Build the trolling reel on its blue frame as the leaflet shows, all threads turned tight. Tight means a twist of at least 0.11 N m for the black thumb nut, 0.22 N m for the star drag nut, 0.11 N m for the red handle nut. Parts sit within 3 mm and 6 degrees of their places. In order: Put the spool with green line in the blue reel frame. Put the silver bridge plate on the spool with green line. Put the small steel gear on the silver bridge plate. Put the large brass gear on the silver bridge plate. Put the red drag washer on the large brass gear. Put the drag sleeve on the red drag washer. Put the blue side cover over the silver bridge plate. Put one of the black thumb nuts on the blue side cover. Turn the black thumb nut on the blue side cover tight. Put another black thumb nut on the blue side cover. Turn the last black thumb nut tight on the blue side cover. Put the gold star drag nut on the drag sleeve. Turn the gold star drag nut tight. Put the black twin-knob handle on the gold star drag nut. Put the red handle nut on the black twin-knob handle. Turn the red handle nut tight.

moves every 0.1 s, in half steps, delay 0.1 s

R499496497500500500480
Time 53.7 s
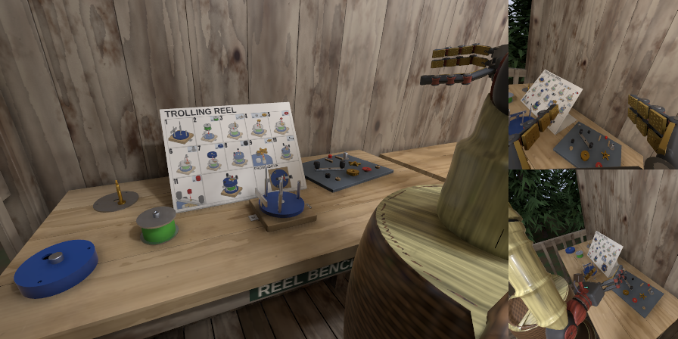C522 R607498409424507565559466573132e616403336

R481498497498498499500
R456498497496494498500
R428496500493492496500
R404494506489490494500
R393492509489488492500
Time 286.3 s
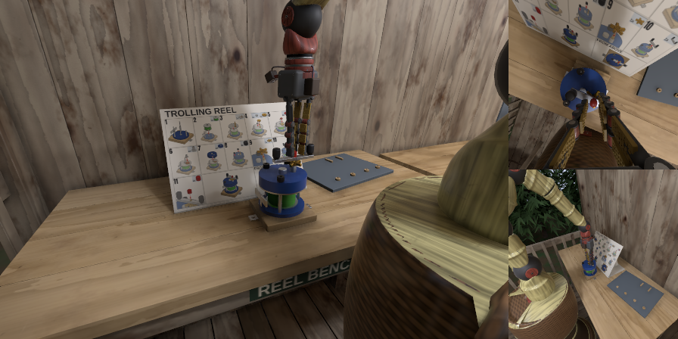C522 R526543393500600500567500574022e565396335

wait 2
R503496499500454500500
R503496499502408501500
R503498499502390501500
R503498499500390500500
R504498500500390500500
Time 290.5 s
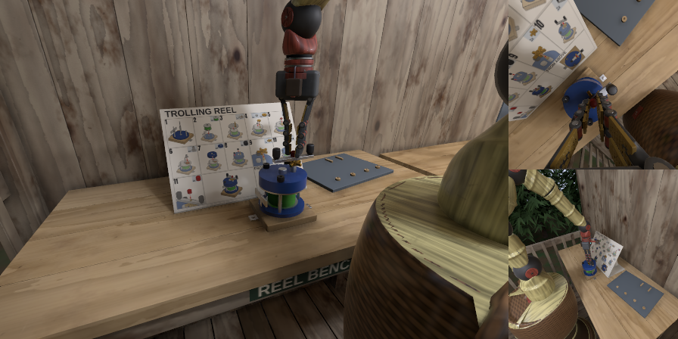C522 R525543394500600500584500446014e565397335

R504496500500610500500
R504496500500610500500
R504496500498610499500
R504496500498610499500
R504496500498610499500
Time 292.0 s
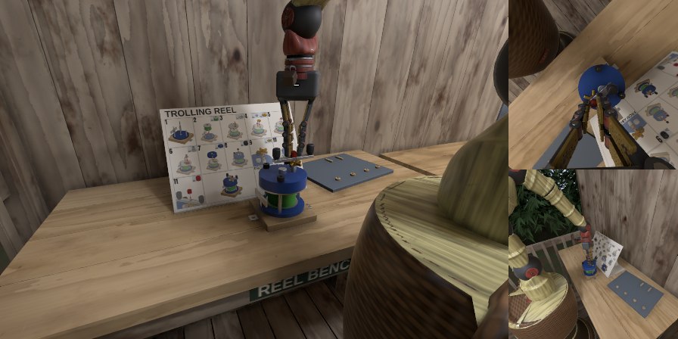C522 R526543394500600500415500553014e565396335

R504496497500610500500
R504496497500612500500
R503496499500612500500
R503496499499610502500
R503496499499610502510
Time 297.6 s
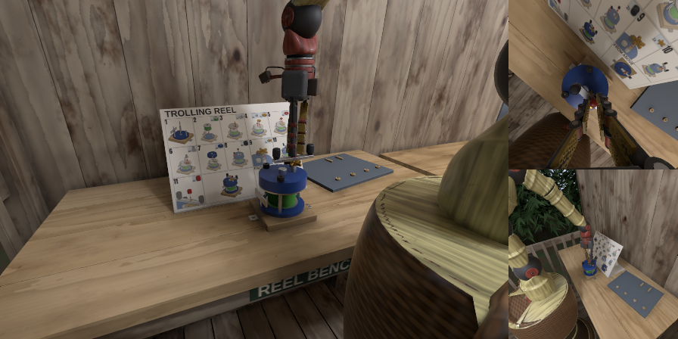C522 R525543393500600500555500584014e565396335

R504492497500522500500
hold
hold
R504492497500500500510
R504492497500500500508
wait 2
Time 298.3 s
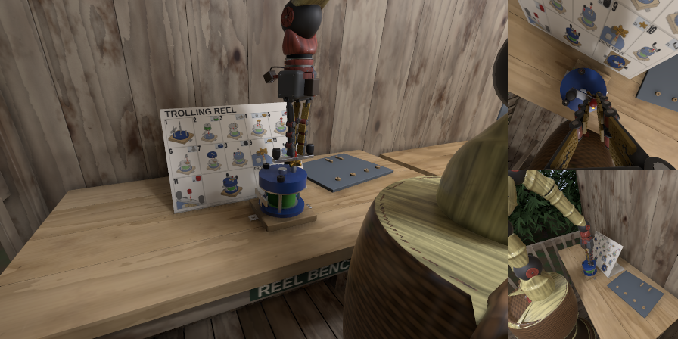C522 R525543394500600501563499577014e565396335

hold
hold
R501484503
R501458503
R503428499499500502538
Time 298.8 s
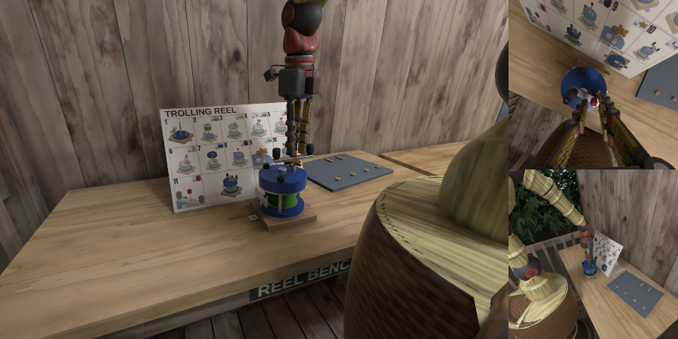C522 R525540393500600500563500578022e567395332

R504406497
R503400499
R503408499
R500430500498498499500
R500450500
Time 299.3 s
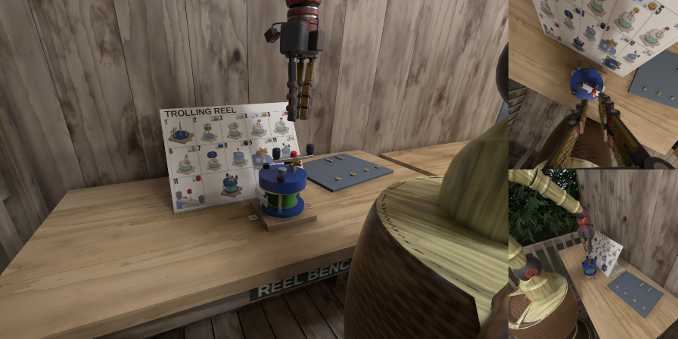C522 R526517393499600501563500577022e576390320

R502472501
R504486500
hold
hold
R503498499
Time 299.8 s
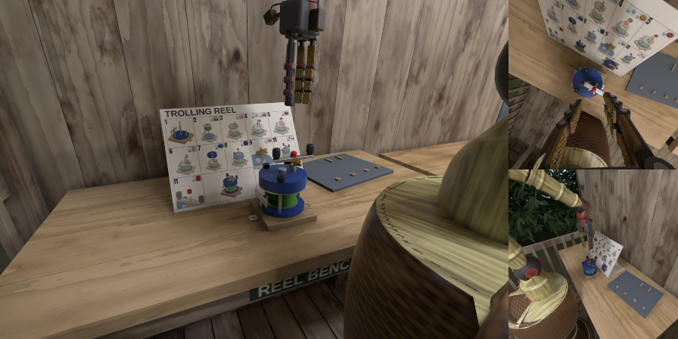C522 R525512393500600500563500578055e576390319

hold
hold
hold
hold
hold
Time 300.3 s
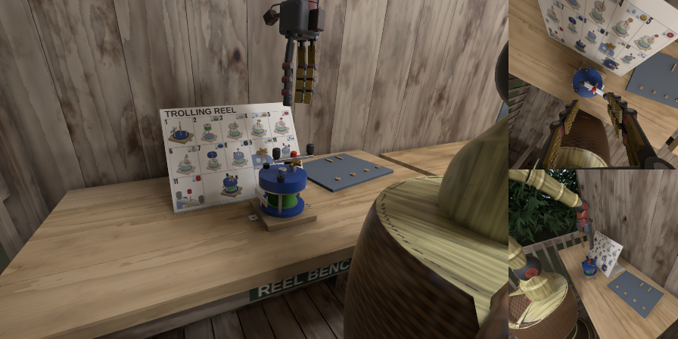C522 R525512393500600500563500578060e576390319

hold
hold
hold
hold
hold
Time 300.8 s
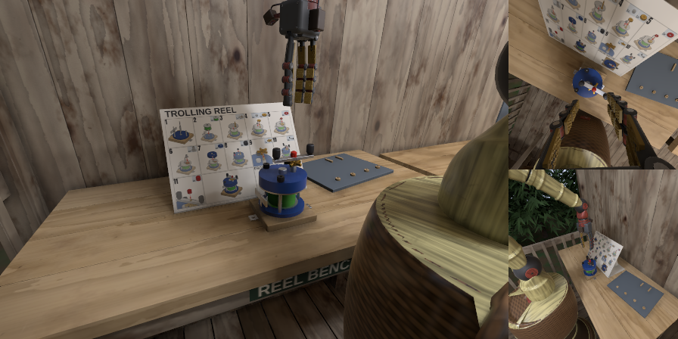C522 R525512393500600500563500578060e576390319

done
